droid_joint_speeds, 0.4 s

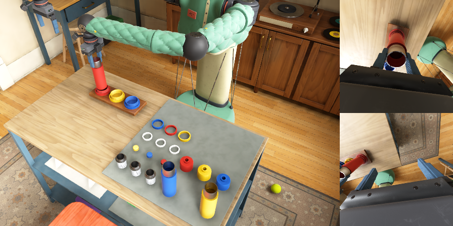R joints 114 61 -101 90 -79 100 -151, 781 -496 328, 0 0 -100, 0 -100 0, 110. L joints 97 7 -90 83 97 -92 -8, 752 -213 213, 0 0 -100, -100 -9 0, 47. Torso joints 563. Base. Camera 1510 827 1080, -56 -43 -71, -60 80 -1

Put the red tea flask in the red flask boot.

[0.00, 0.00, 0.00, 0.00, 0.00, 0.00, 0.00, 0.00, -0.04, 0.01, -0.02, 0.02, -0.04, 0.03, 0.01, 0.67, 0.000, 0.000, 0.000, 0.000]
